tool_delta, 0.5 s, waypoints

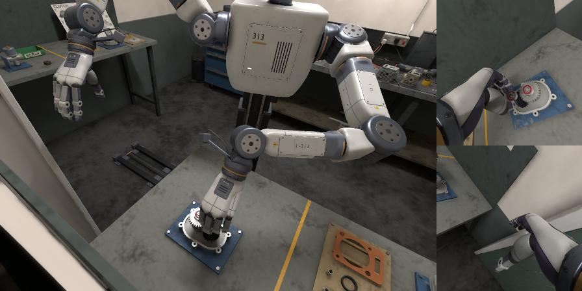R -347 336 525, 0 100 0, -18 0 -98, 96, tips 15 -12 123, 21 106 124, 4 106 125, -13 107 122, -28 104 102. L 19 497 280, -1 100 1, 50 0 87, 24, tips 15 -27 125, 21 -66 126, 4 -66 125, -12 -61 122, -28 -63 110. Base. Camera 607, 4 66 75, 100 -7 0

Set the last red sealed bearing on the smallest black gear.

R500500500 L500500507500501500485t501492498i500506499m500504499r500500500l500500500 B500500500
